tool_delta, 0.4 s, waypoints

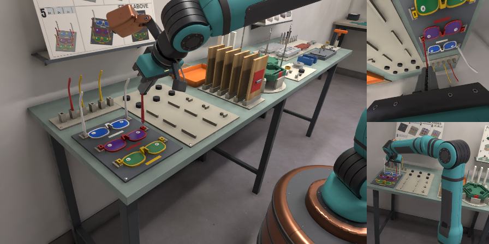R -89 267 622, -44 80 41, -68 0 -73, 4. Camera 1173, 3 51 86, 100 -6 0

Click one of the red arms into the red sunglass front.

R509500511500500500496
